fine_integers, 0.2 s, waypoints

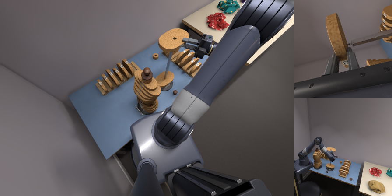R 433 -225 430, 63 78 0, 0 0 -100, 21. Base. Camera -2 132 876, 40 -14 -91, -33 -94 0
43333,-22499,42964,-15071,5359,-5342,2112,0,0,0

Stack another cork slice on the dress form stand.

43422,-22481,41407,-15039,5358,-5337,7,2,6,0
